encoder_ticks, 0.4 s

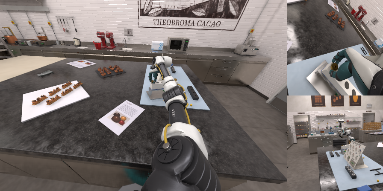R joints 48 71 49 56 -77 -16, 383 -787 171, 0 0 -100, 91 -43 0, 27, tips 16 26 124, 24 68 126, 6 68 125, -10 41 62, -22 39 56. Torso joints 346. Base. Head -58 34. Camera 56 -83 563, 41 -70 -58, -85 -53 3
2594,2851,2606,2685,1171,1865,27,16,26,124,24,68,126,6,68,125,-10,41,62,-22,39,56,346,0,0,2048,1385,2438

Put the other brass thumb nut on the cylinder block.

2662,2831,2553,2652,1154,1789,7,16,30,123,23,62,124,6,64,125,-10,40,66,-21,39,60,346,0,0,2048,1386,2438
